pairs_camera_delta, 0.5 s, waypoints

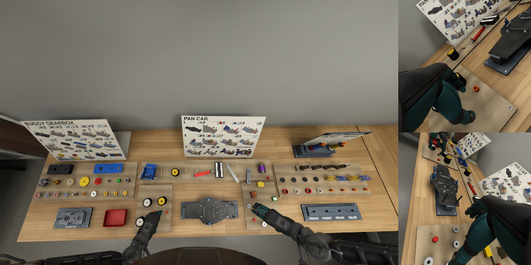R 313 406 677, -1 35 94, -82 -53 20, 96, tips 15 -12 123, 21 106 124, 4 106 125, -13 107 122. L -209 447 732, 0 36 93, -28 90 -35, 28, tips 15 -17 124, 15 -77 125, 6 -43 74, -10 -40 66. Base. Head 0 69. Camera 887, 0 -36 -93

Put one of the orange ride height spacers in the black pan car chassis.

R: position x=+0 y=+0 z=+0 thumb thumb_x=+0 thumb_y=+0 thumb_z=+0 | L: position x=+33 y=-24 z=+9 rotation rx=-0.1 ry=+4.1 rz=+9.6 grip=+1 thumb thumb_x=+0 thumb_y=+0 thumb_z=+1 index index_x=+0 index_y=+1 index_z=+0 middle middle_x=-1 middle_y=+0 middle_z=+0 ring ring_x=+0 ring_y=+0 ring_z=+0 | head pan=-0.1 tilt=+0.0
